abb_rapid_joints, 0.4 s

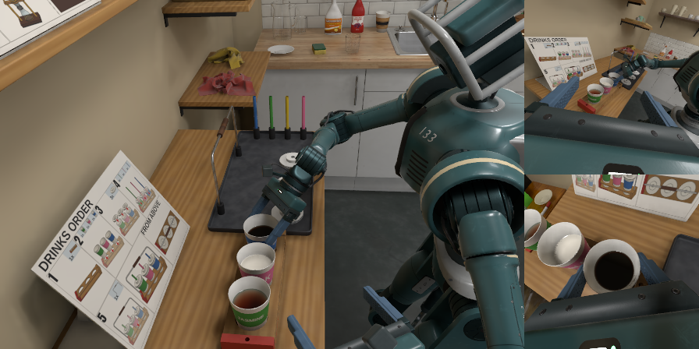R joints 61 16 -75 107 -146 71 45, 475 89 114, 53 46 -71, 66 -75 0, 85. L joints -20 52 72 97 135 -101 131, 279 477 329, 55 -82 -16, -83 -56 0, 110. Torso joints 446. Base. Camera 274 867 827, 20 -80 -57, -98 -20 -5
T_ROB_R: MoveAbsJ [61.1,16.1,-74.7,107.4,-145.9,71.1,44.8], vmax, fine, tool0;
T_ROB_R: g_MoveTo 85.4;
T_ROB_L: MoveAbsJ [-19.8,51.9,71.9,97.2,135.1,-100.8,131.2], vmax, fine, tool0;
T_ROB_L: g_MoveTo 110.0;
Set_torso [445.9];
Set_base [0.0,0.0,0.0];

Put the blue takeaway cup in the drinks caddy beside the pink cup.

T_ROB_R: MoveAbsJ [61.0,16.1,-74.7,107.4,-146.1,71.0,44.9], vmax, fine, tool0;
T_ROB_R: g_MoveTo 100.4;
Set_base [0.0,-0.3,0.0];
